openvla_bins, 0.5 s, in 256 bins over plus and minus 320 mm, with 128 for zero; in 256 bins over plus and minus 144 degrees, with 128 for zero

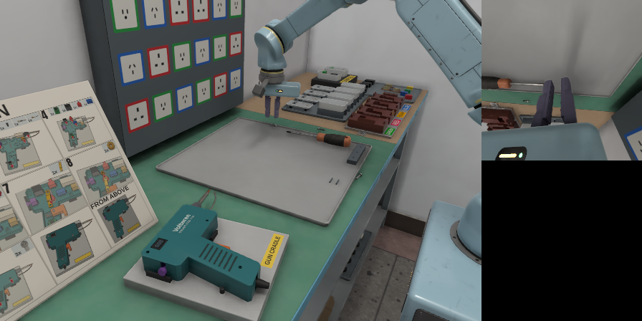R 82 -135 970, -1 89 46, -98 -10 18, 13. Base. Camera 414, 1 -89 -46

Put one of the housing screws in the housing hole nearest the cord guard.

137 125 167 128 134 131 44 128 128 128
